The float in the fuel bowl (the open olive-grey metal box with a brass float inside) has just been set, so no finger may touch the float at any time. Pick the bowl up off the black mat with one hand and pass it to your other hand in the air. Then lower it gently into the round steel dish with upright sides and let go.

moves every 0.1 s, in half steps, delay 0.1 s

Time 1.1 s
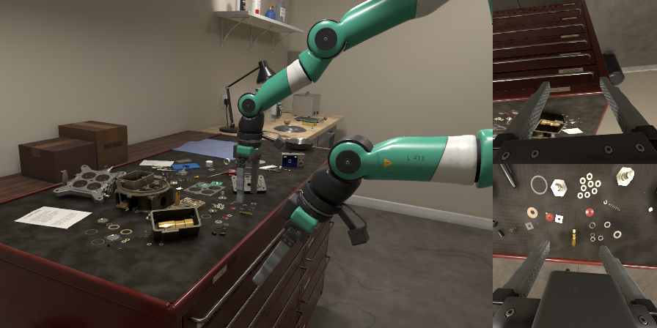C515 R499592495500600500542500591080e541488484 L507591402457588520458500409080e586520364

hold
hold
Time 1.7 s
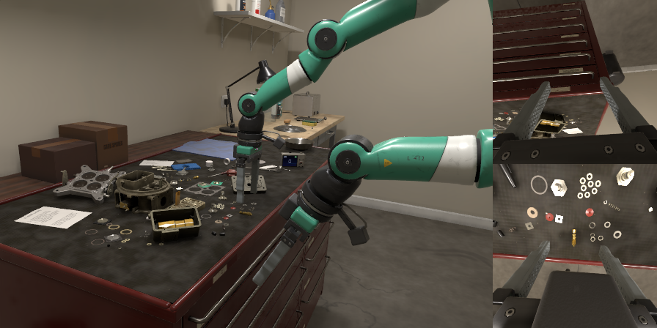C515 R499592495500600500542500591080e541488484 L507591402457588520458500409080e586520364

B502490478
B503482461
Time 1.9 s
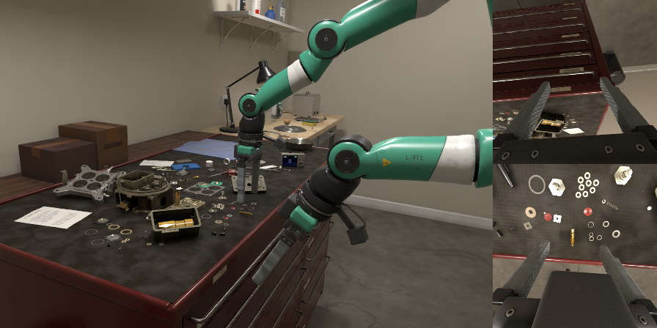C515 R500592497500600500544500590080e541488484 L506591403457588521456500410080e586520365

B504475447
B504472441
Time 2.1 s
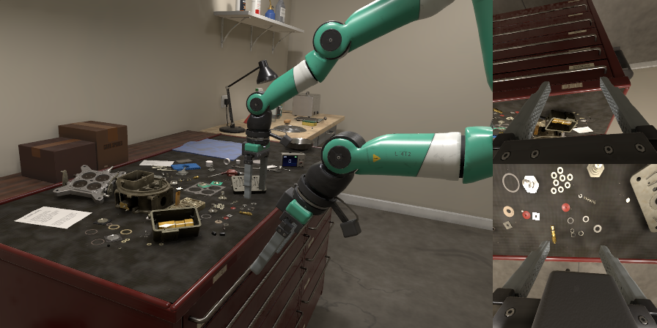C515 R507592507500600500550500587080e546488490 L507591413459588524451500413080e584520368

B504473443
B503478452
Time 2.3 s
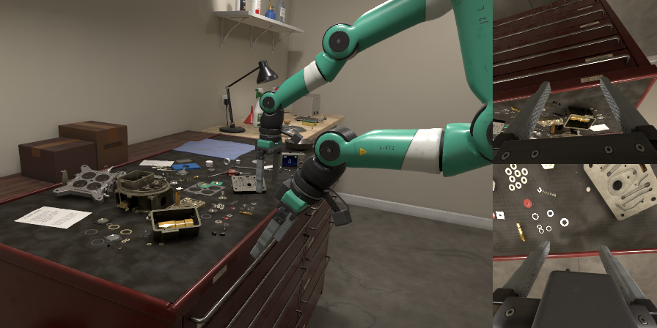C515 R519592523500600500559500581080e558488503 L509591429462588528441500419080e580520377

B503485468
B501494486
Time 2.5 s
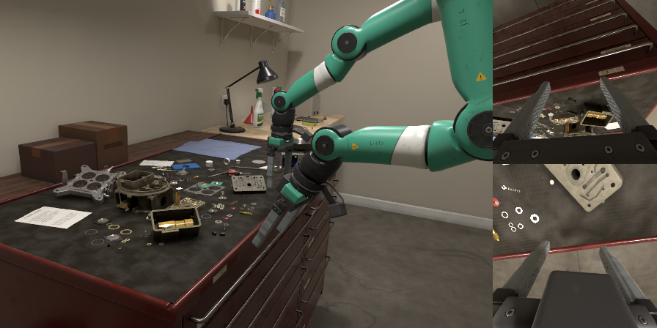C515 R525592529500600500563500578080e562488506 L510591436463588530437500422080e579520380

hold
hold
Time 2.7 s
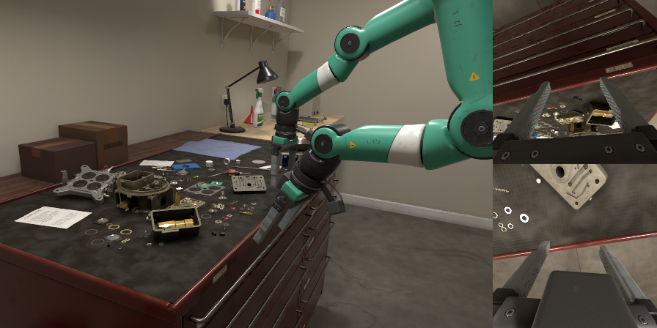C515 R526592531500600500564500577080e564488509 L510591438463588531436500423080e578520382

hold
hold
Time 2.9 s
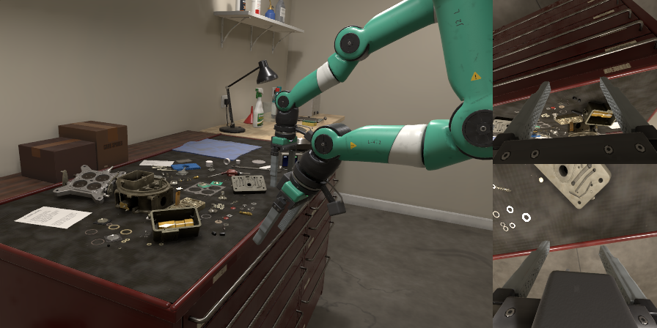C515 R526592530500600500564500577080e564488508 L510591437463588531437500423080e578520381

hold
L491498505498506503500
L477498510494516508500
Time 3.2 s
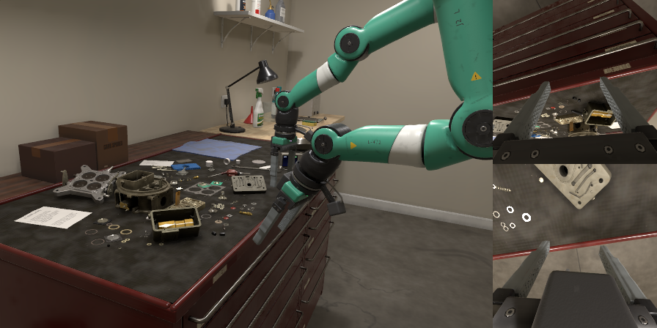C515 R526592530500600500564500577080e564488508 L510591437463588531437500423080e578520381

L455496518486530517500
L437494524480544525500
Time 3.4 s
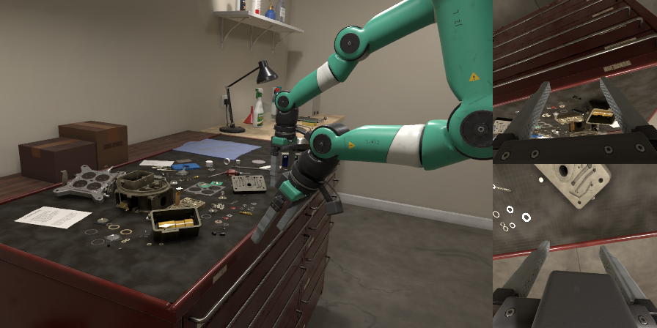C515 R526592530500600500564500577080e564488508 L509591438463588531434498425080e577520382

L418490529472558532500
L404486531466568537500
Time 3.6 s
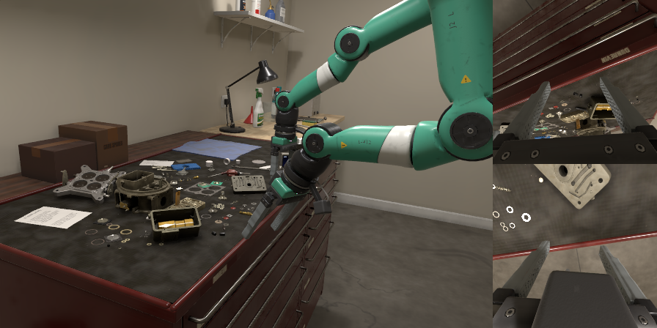C515 R526592530500600500564500577080e564488508 L502590440460586531423486438080e573522387

L400486530462574539500
L399486527459576539500
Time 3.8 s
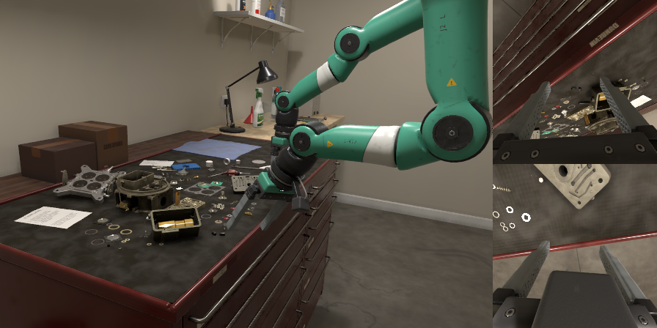C515 R526592530500600500564500577080e564488508 L496589443458585531416475452080e570523389

L402486524456576536500
L404486521453576537500
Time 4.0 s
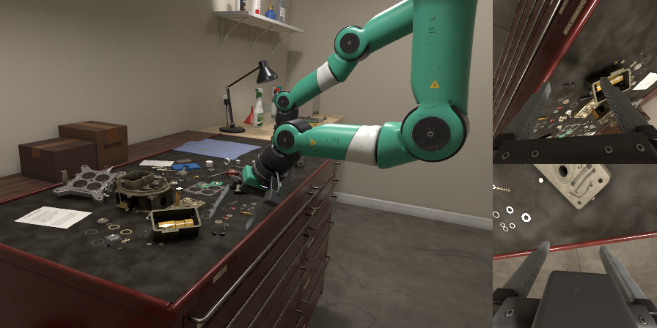C515 R526592530500600500564500577080e564488508 L487588445455584531411461476080e564524394

L409488518451576535500
L412492514451578533500
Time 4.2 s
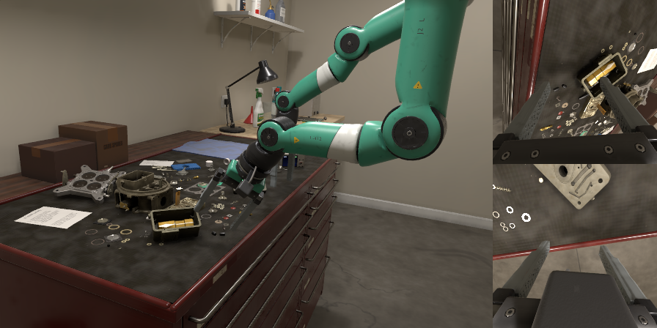C515 R526592530500600500564500577080e564488508 L476587448452583530416447510080e555525399

L415492514451578530500
L419494512451576530500
